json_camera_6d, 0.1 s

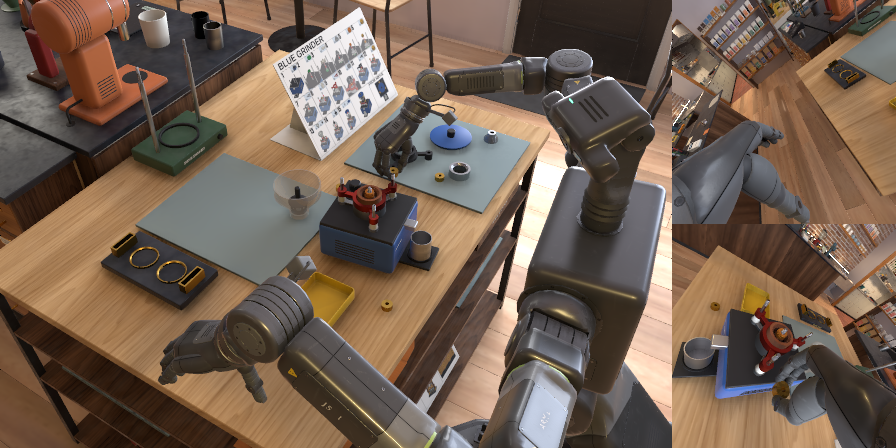R 140 -129 1587, 3 73 68, -86 37 -36, 16, tips 15 31 124, 23 61 125, 6 63 125, -10 43 56, -22 42 51. L -152 204 865, 2 73 68, 90 29 -34, 96, tips 15 12 123, 21 -106 124, 4 -106 125, -13 -107 122, -28 -104 102. Base. Camera 1142, -2 -73 -68
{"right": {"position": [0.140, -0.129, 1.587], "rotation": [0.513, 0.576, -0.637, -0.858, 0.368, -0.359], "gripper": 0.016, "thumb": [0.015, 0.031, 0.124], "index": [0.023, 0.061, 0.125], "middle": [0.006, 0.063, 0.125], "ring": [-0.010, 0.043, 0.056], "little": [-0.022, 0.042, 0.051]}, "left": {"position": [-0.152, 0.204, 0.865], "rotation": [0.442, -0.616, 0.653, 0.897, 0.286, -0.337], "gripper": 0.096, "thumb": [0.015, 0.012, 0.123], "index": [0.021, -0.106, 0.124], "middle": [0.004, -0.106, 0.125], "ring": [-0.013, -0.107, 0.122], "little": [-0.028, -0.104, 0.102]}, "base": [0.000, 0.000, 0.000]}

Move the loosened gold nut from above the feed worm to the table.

{"right": {"position": [0.166, -0.116, 1.615], "rotation": [0.146, 0.671, -0.727, -0.989, 0.121, -0.087], "gripper": 0.001, "thumb": [0.016, 0.050, 0.118], "index": [0.022, 0.053, 0.122], "middle": [0.005, 0.053, 0.121], "ring": [-0.011, 0.043, 0.055], "little": [-0.022, 0.042, 0.051]}, "left": {"position": [-0.151, 0.204, 0.865], "rotation": [0.442, -0.616, 0.653, 0.897, 0.286, -0.338], "gripper": 0.096, "thumb": [0.015, 0.012, 0.123], "index": [0.021, -0.106, 0.124], "middle": [0.004, -0.106, 0.125], "ring": [-0.013, -0.107, 0.122], "little": [-0.028, -0.104, 0.102]}, "base": [0.000, 0.000, 0.000]}
